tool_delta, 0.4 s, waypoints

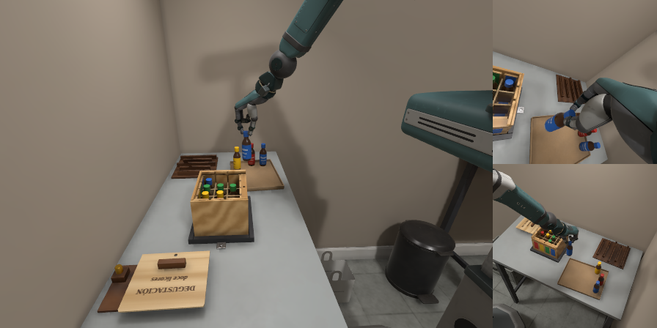R -2 227 753, 0 100 1, -82 0 57, 5, tips 15 33 125, 15 63 126, 6 44 69. Base. Camera 1254, 0 42 91, 100 1 0

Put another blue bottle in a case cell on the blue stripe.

R641500485501500475495t501505498i501495499m500500500
